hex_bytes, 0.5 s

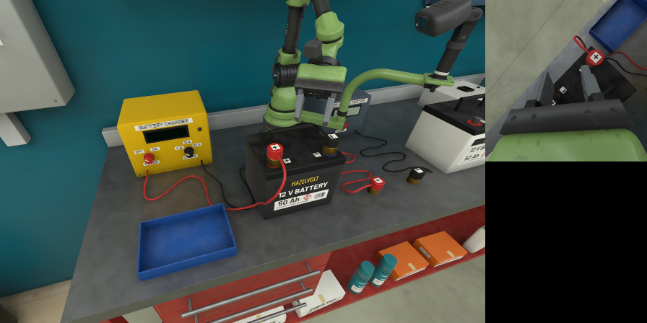R 145 238 447, -23 75 -62, -93 1 36, 48. Camera 1405, -1 63 78, 100 2 0

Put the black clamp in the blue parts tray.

5435D87B893A74465B3B4
